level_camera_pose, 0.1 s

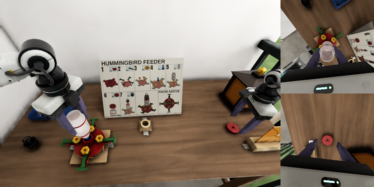R 462 516 337, 0 100 0, 12 0 99, 86. L -220 394 254, 0 100 0, 33 0 95, 57. Base. Head -4 44. Camera 1338, 0 69 72, 100 0 0
R615629334500600500512500599086 L445598314500600500533500595057 B500500500 E500500

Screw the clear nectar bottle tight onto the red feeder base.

L445602314500600500533500595053
